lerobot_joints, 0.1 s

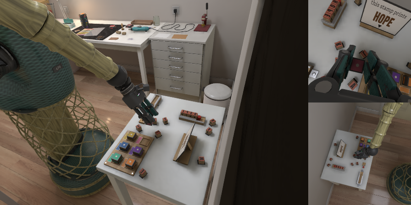R joints 130 15 32 122 60 39 116, 714 -60 863, 53 1 -85, 1 -100 0, 31. Torso joints 586. Base. Camera 991 -583 1427, -33 70 -64, 93 35 -10
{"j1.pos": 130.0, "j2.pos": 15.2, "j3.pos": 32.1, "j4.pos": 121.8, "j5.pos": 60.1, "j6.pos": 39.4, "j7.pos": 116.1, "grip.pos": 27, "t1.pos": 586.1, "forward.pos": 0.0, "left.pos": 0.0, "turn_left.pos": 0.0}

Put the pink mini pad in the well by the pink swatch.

{"j1.pos": 130.8, "j2.pos": 18.2, "j3.pos": 29.0, "j4.pos": 122.9, "j5.pos": 58.4, "j6.pos": 39.6, "j7.pos": 116.9, "grip.pos": 17, "t1.pos": 584.7, "forward.pos": 0.2, "left.pos": 0.0, "turn_left.pos": 0.0}
